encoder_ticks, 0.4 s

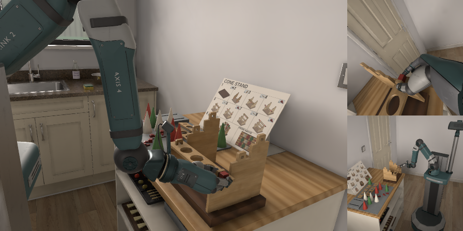R joints 100 38 135 -61 87, 0 -537 142, 47 -82 -33, -89 -42 -19, 13, tips 16 27 124, 17 67 125, 6 44 64. Torso joints 722. Base. Camera -490 -259 473, 91 -27 -31, -28 -96 4
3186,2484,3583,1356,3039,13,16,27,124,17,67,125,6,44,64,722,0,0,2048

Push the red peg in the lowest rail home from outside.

3184,2485,3583,1355,3039,0,17,43,119,18,50,120,6,44,63,722,0,0,2048
